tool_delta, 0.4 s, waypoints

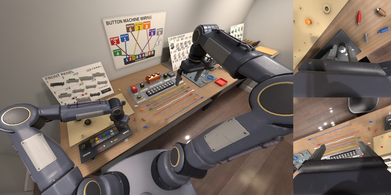R 222 349 423, 0 100 0, -95 0 -31, 110. L -165 637 299, 0 100 0, 96 0 -29, 33. Base. Camera 704, 0 76 66, 100 0 0

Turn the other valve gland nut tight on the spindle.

R500500500500500500500 L500500502500501467500 B500500500
